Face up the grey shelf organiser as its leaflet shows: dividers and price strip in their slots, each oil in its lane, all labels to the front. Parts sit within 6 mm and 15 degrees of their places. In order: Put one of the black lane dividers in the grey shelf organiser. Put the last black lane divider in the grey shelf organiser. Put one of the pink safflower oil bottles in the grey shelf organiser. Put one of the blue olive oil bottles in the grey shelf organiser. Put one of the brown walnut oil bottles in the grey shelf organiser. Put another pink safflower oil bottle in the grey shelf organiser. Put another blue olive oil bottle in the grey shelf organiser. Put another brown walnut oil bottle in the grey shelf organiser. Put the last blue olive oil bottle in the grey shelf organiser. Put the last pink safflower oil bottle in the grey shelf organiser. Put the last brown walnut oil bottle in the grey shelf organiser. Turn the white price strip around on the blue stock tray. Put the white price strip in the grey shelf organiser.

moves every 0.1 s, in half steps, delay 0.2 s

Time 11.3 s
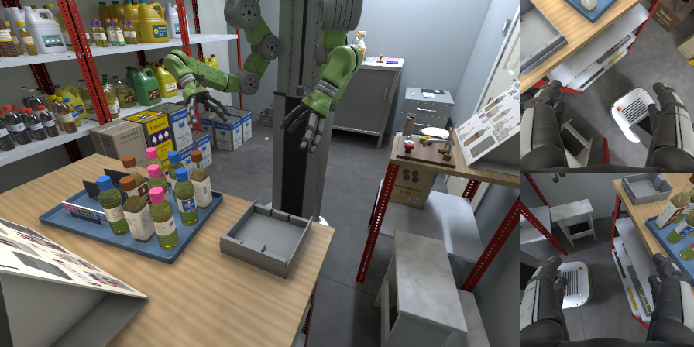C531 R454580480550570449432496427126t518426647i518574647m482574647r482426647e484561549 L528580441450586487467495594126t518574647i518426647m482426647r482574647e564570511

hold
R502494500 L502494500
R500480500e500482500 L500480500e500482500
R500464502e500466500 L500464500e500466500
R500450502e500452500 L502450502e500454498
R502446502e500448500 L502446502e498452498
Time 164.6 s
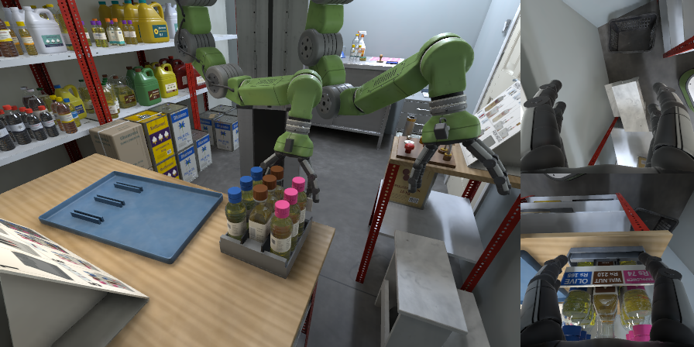C531 R516598390484594469589500454104t519434649i518555651m482583640r482418641e471543464 L599574362519591462432540562126t518574647i518426647m482426647r482574647e556554446

hold
hold
hold
hold
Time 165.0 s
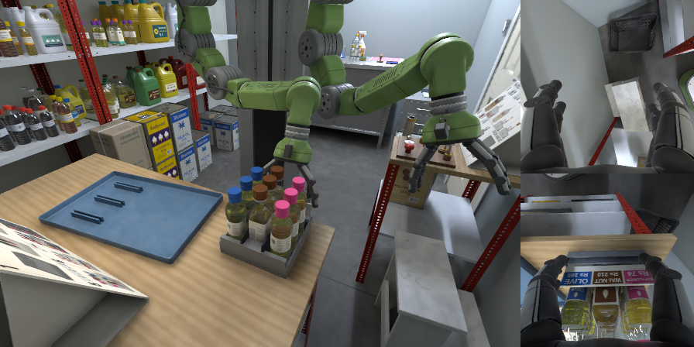C531 R515599390484594469589500454104t519434649i518555651m482583640r482418641e471543464 L599574362519591462432540562126t518574647i518426647m482426647r482574647e556554446

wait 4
R498500504
R497502506498502500500
R499504508494502501500
R499506508
R497508506496500502500
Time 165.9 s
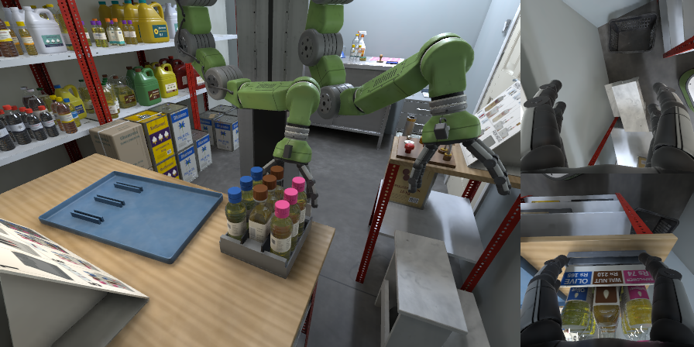C531 R515600391484594468588500453104t519434649i518555651m482583640r482418641e470544465 L599574362519591462432540562126t518574647i518426647m482426647r482574647e556554446

R498510502
R498512502
R498510502
R498510502
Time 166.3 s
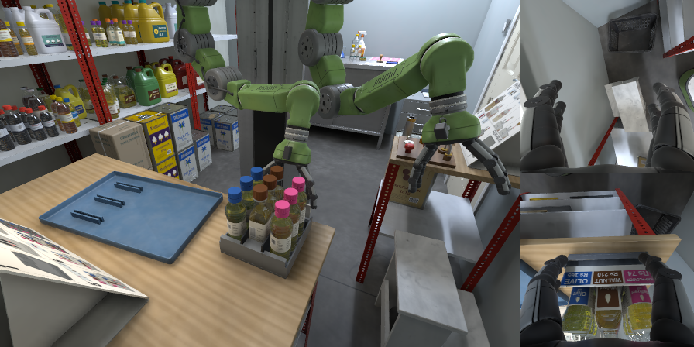C531 R515602391483592466588499453104t519434649i518555651m482583640r482418641e470545466 L599574362519591462432540562126t518574647i518426647m482426647r482574647e556554446

R498510500
R498510500
R498510502
R498510502
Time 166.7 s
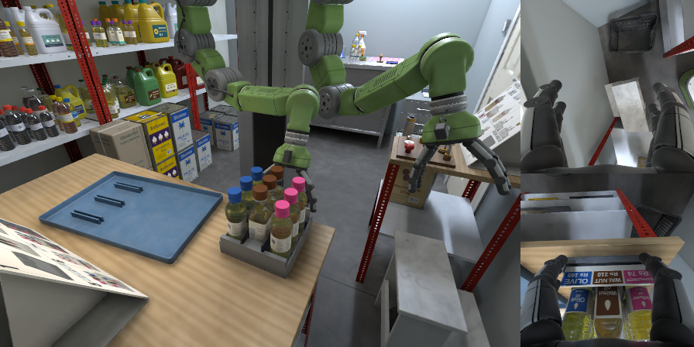C531 R515605391483592466588499453104t519434649i518555651m482583640r482418641e470545466 L599574362519591462432540562126t518574647i518426647m482426647r482574647e556554446

R500510502
R500510502
R500506502
hold
